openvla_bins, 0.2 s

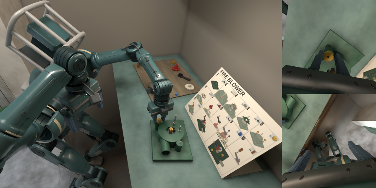R -178 72 563, -1 74 67, -52 57 -64, 110. L 88 127 831, -1 74 67, 92 -25 29, 35. Base. Camera 733, 1 -75 -67

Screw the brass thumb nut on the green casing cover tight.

128 128 128 128 128 128 255 128 128 128 129 64 71 82 128 128 128
